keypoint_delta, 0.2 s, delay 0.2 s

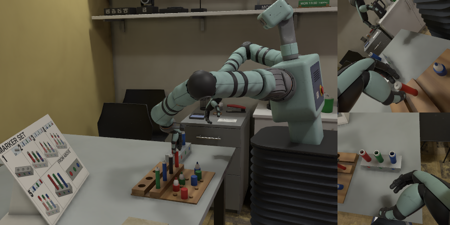R 196 438 1649, 10 64 -76, -64 63 45, 44, tips 13 11 104, 20 68 105, 6 67 105. L 16 507 1433, 0 100 0, -37 0 -93, 27, tips 13 -19 104, 20 -59 106, 5 -59 105. Base. Camera 610, -1 24 97, 100 3 0

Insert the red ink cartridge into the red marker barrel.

R500500500497503502503497498t500501501i500500500m500499501 L500500500504500511496500491t500495500i500506500m500505500 B500500500
